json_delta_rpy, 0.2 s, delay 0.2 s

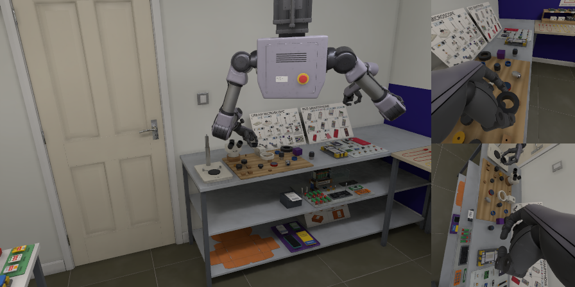R 458 -353 1213, 34 -25 -91, 11 97 -22, 4, tips 15 33 108, 22 60 109, 5 44 74, -11 40 66, -27 38 59. L 374 217 980, -28 -45 -85, -90 44 6, 24, tips 14 -19 124, 23 -71 126, 5 -44 63, -12 -42 56, -28 -39 51. Base. Camera -1480 -13 1639, 92 23 -33, 23 -97 -5

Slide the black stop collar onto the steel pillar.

{"left": {"position": {"x": 5.6, "y": 43.3, "z": 34.6}, "rotation": {"roll": -0.1, "pitch": 0.1, "yaw": 5.8}, "grip": 0.09}}
